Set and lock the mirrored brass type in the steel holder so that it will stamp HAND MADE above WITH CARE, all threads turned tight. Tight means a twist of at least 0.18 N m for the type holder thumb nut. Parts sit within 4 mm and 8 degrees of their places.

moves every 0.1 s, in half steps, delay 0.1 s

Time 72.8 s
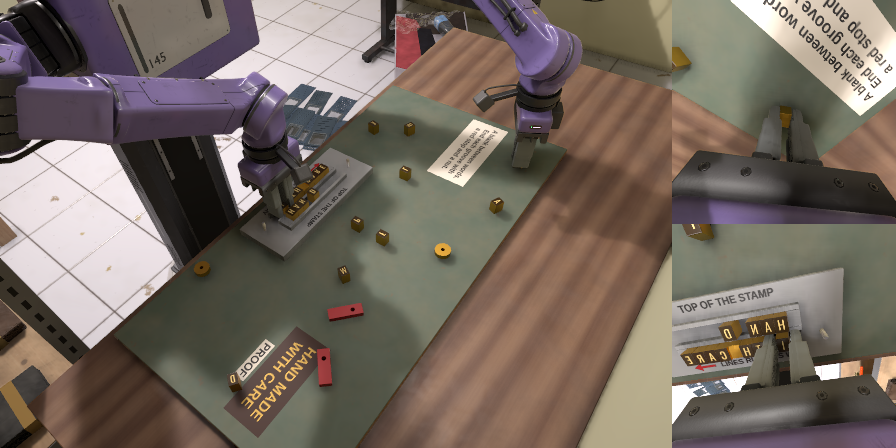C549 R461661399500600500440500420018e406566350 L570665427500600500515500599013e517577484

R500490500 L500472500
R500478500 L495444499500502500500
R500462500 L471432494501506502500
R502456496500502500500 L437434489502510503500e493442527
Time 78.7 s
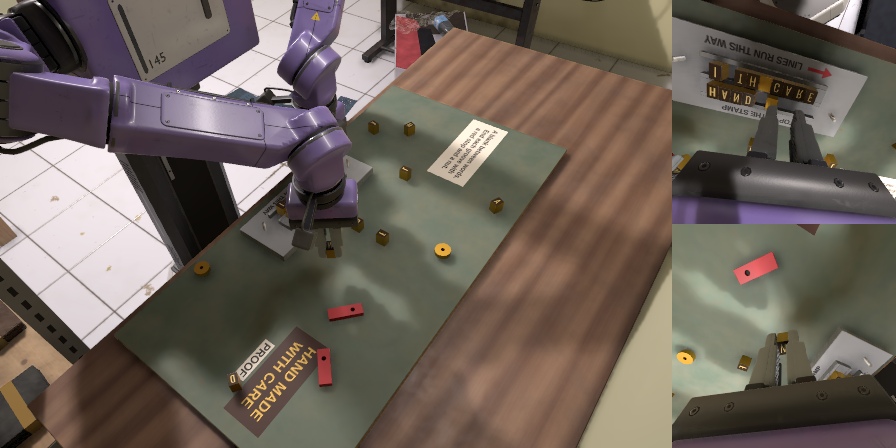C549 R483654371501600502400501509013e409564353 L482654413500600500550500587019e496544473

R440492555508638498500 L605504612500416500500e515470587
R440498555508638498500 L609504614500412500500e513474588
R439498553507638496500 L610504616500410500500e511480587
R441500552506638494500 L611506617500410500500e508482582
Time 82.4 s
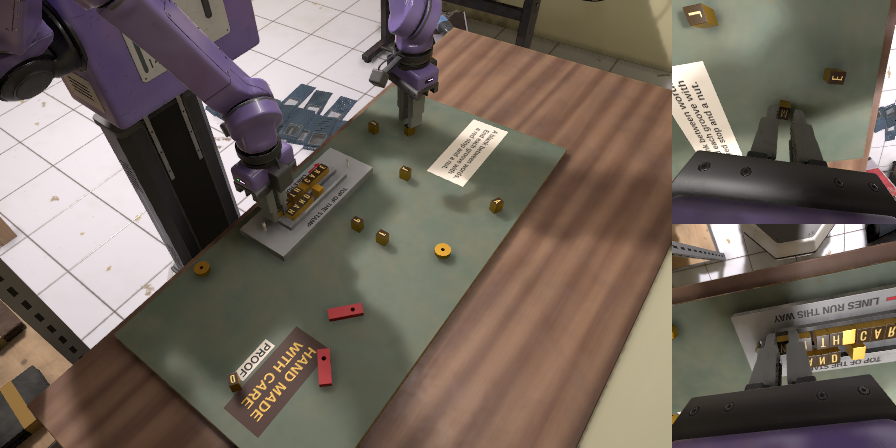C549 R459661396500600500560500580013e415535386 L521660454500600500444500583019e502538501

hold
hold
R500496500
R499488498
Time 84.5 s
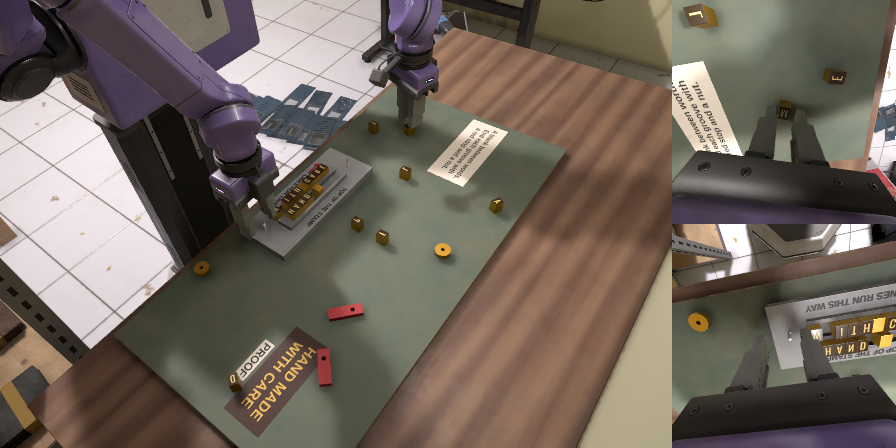C549 R453657388500600499560500580040e408532381 L521660453500600500444500583022e502538501

R502524503 L501522502500504500500
R504522507 L501530502
R508514509 L503530501
R510508513
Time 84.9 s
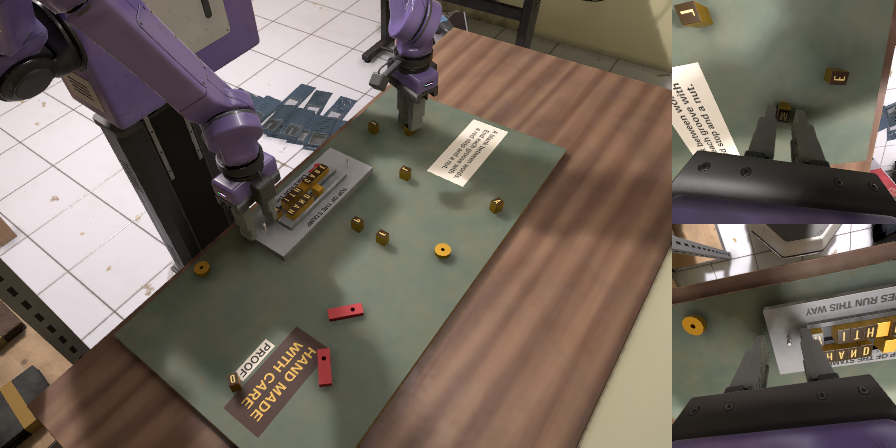C549 R453660389500600500560500580040e410533382 L521662454500600500446500584022e503539500

R511502514 L500510500
R511500514
R507500512
R504500507
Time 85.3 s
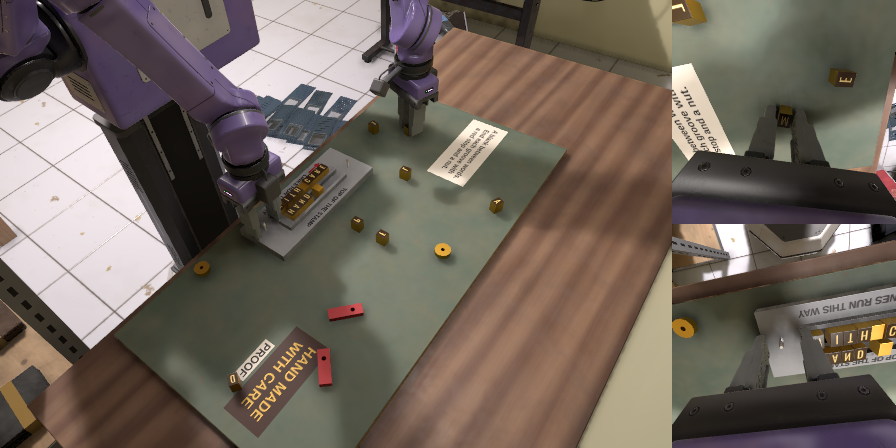C549 R455661390500600499560500580040e412534383 L521665454500600500446500584022e504541498

hold
hold
hold
L500500500500500500484
hold
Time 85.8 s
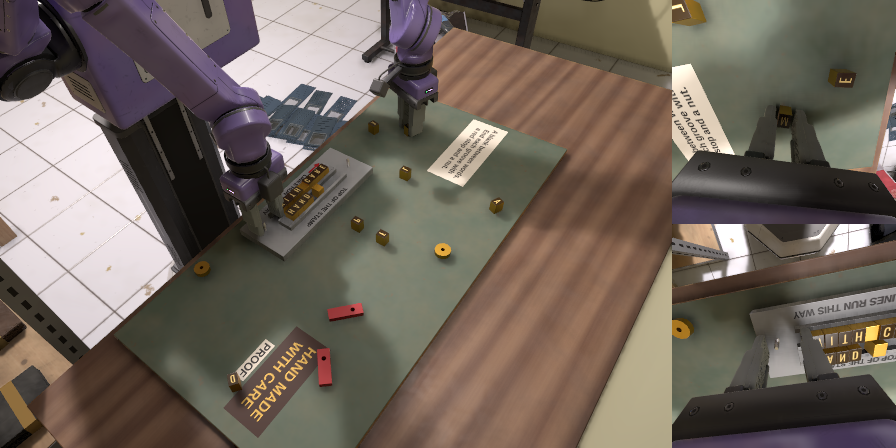C549 R455661391500600500560500580040e413534384 L521665454500600500446500584022e504541498

hold
hold
R499494498 L500484500
R498484497 L500456500
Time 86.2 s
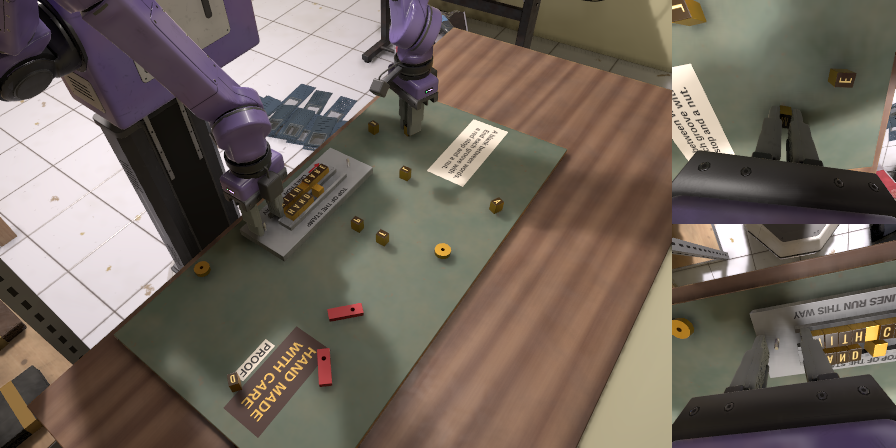C549 R455661391500600500560500580040e413534384 L521665454500600500446500584013e504541498

R495470496 L488436488500512500500e479474539
R496458498 L466430467499532503500
R510458485500492500500 L436444436497558507500
R534472460500478500500 L405462405497582511500e507510481
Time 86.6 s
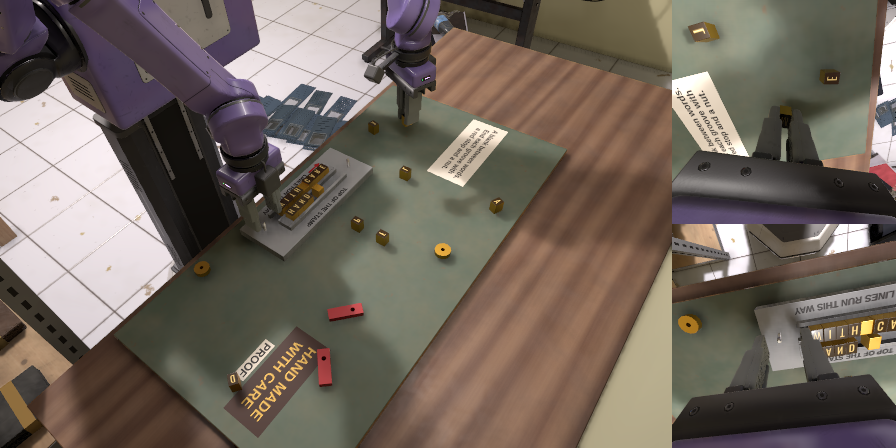C549 R455657391500600499560500580040e410532383 L519656451499600500454500589013e501538502

R564490428501460502500 L386480385498598513500e519526451
R590502398501444502500 L376492372499606514500e523538425
R606508377500432500500 L372498370499608514500e517546405
R612508369500428500500 L369500369500610516500e511554391
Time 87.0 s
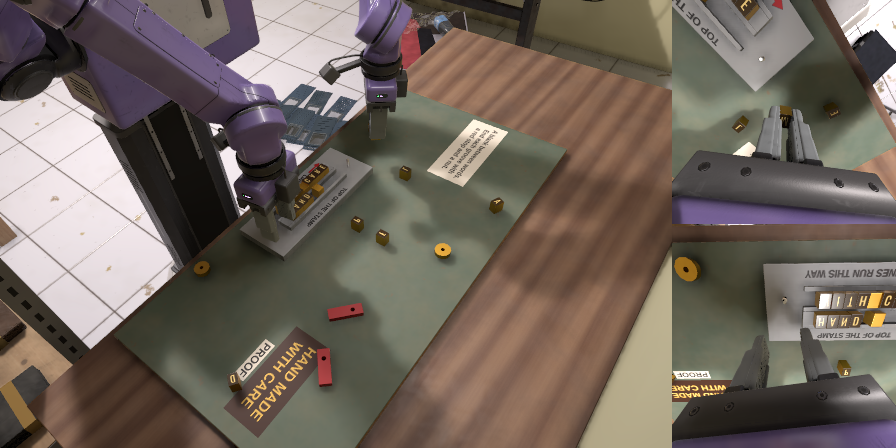C549 R465654380499600500541500591040e408536375 L502653434493600501503499600013e503540497

R615510365499426498500 L380504383502600515500e504556390
R615510365499424498500 L402510407502580511500e499552405
R602518379499432498500 L434514437501556509500
R579528407499444498500 L463512466
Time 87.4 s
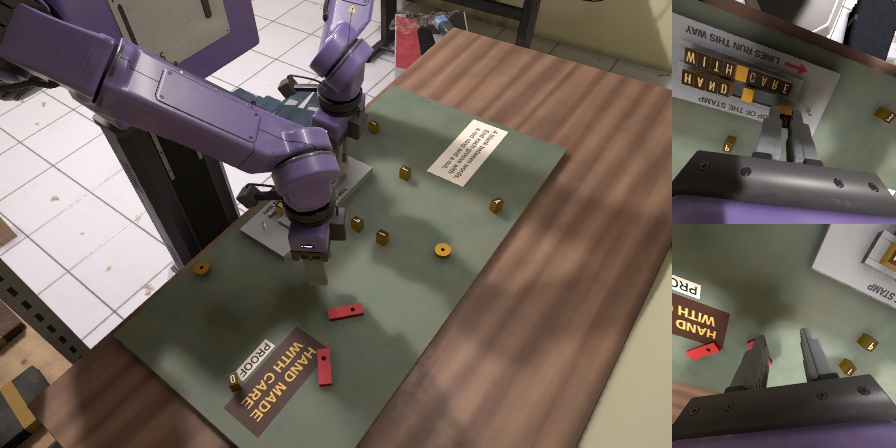C549 R483656359500600500502500600040e412552362 L484653417489599508552499586013e503548480

R551528441499462498500 L485506486499514503500
R527520472
hold
hold
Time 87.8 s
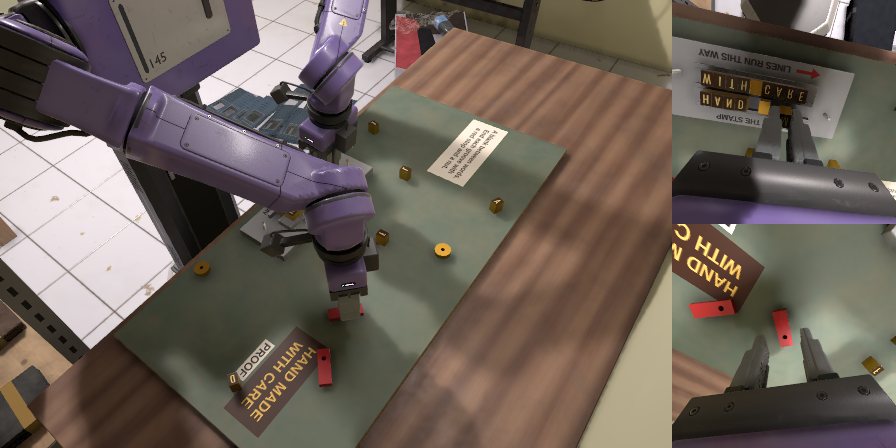C549 R491660350500600500481500598040e417564359 L481654414488599509560500580013e503551476

hold
R502500499
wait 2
R501506502500500500486 L500512500
R500518504 L500524500
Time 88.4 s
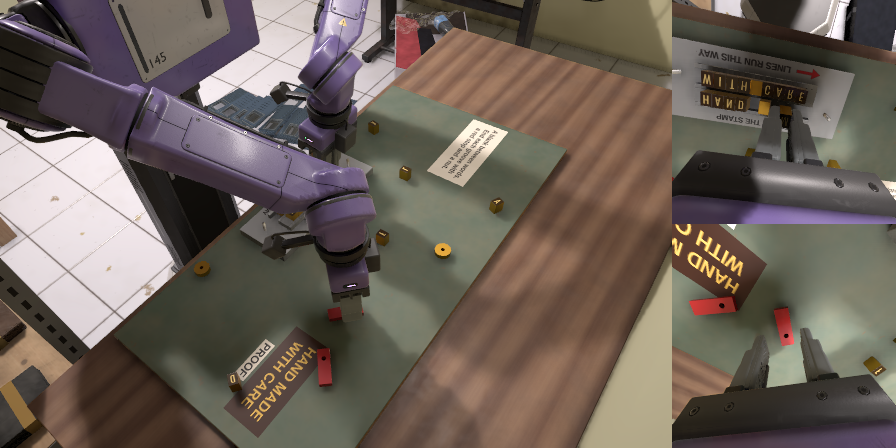C549 R491660349500600500481500598040e418565359 L481654414488599509560500580013e503551475

R500536504 L500528500
R501550502 L502524499
R500542500 L503514498
L505508497
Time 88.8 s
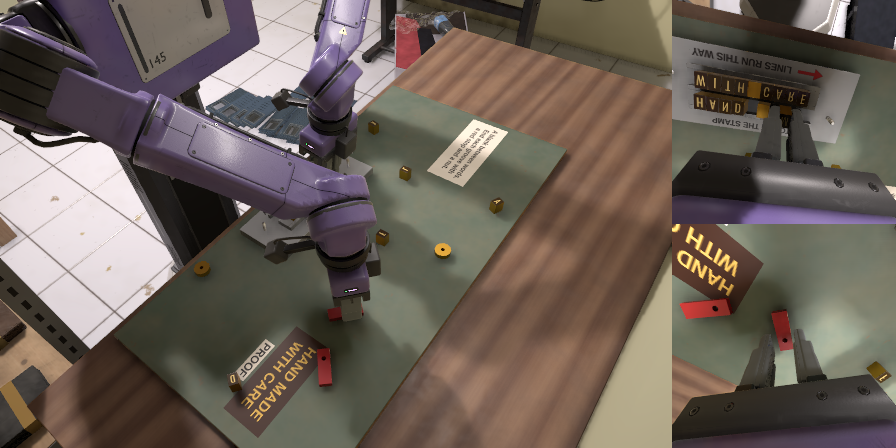C549 R491664350500600500481500598026e419567359 L481658414488599509560500580013e503553474

L503506498498500497500
L500506500494500490500
L497508502487500482500
L495510499485500479500
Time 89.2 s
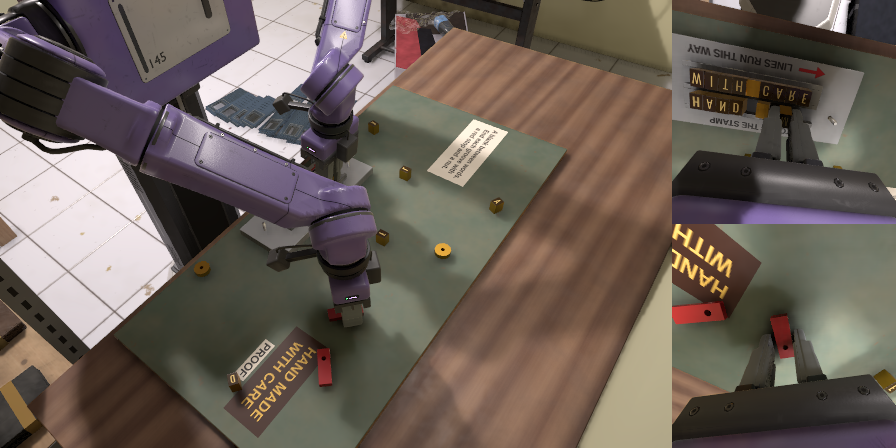C549 R491667350500600500481500598026e420569359 L481660414489599508560500580013e503553473

L491508494487500482500
L489506490
L488504488
L491502489
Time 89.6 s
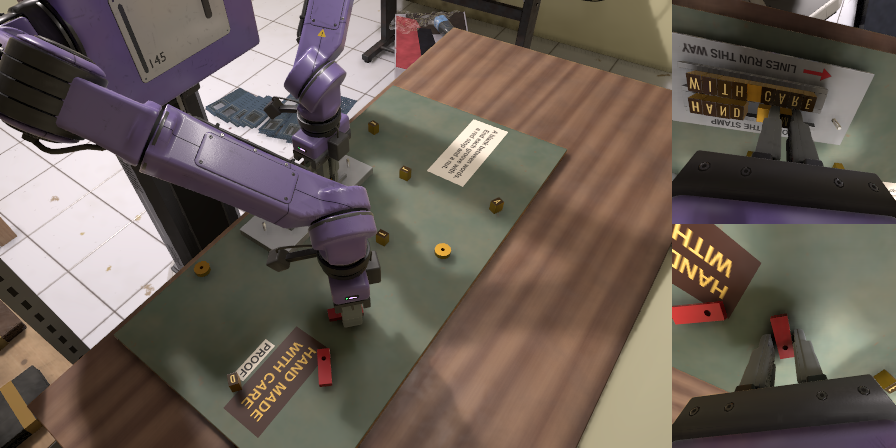C549 R491667350500600500481500598026e420569359 L480661413499600501559500580013e498548471

hold
hold
hold
hold
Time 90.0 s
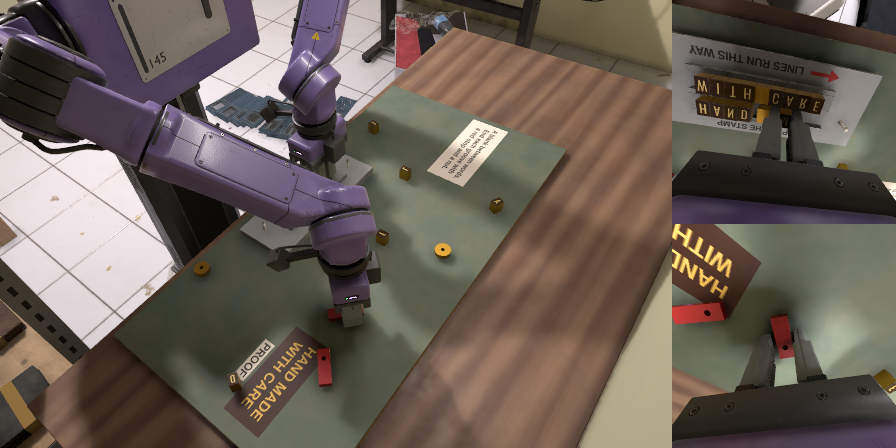C549 R491667350500600500481500598026e420569359 L479661412500600500560500580013e497548470

R500500500500500500482 L500500500500500500510
L500500500500500500506
hold
hold
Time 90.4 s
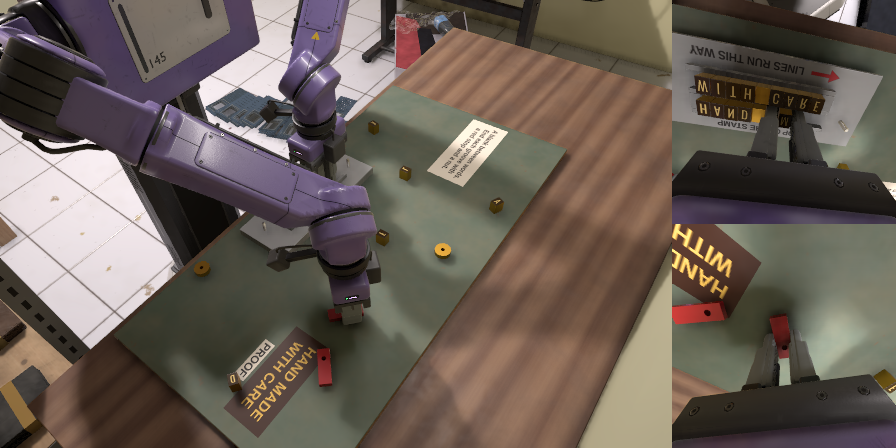C549 R491667350500600500481500598017e420569359 L479661412500600500560500580019e497548469

R501484502 L500494500e506502506
R501458502 L500484500
R495438508500512500500e481462500 L501470502
R484436517500536500500e480448505 L499458503
R469446533501566502500e478436513 L516458500500494500500
